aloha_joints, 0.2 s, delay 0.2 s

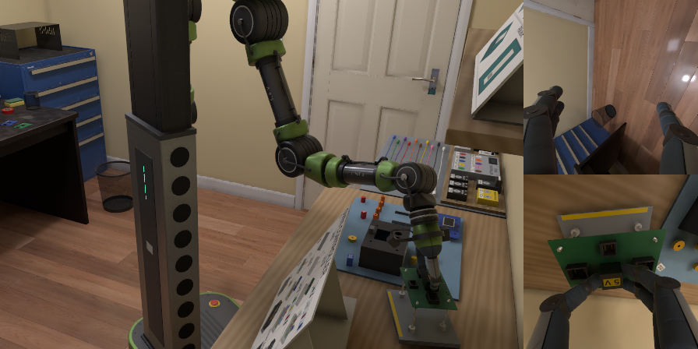R joints 83 22 83 -20 -70 -126, 146 -818 967, 22 -14 -97, 65 76 3, 23, tips 0 -19 144, 12 21 147, -12 21 146. L joints 81 -1 88 0 -83 -46, 217 647 822, 54 41 -74, -62 -40 -67, 126, tips 0 75 145, 12 -74 147, -12 -74 147. Torso joints 727. Base. Camera -723 -1295 1620, 56 72 -41, 80 -60 3
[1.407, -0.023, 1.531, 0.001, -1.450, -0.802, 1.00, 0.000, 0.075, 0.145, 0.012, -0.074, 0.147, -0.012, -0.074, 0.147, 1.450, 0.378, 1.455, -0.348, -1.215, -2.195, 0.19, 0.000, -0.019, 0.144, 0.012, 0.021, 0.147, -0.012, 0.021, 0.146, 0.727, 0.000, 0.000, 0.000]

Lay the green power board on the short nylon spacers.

[1.407, -0.022, 1.530, 0.001, -1.450, -0.802, 1.00, 0.000, 0.075, 0.145, 0.012, -0.074, 0.147, -0.012, -0.074, 0.147, 1.449, 0.367, 1.363, -0.363, -1.120, -2.156, 0.07, 0.000, 0.009, 0.130, 0.012, -0.006, 0.135, -0.012, -0.003, 0.136, 0.727, 0.000, 0.000, 0.000]
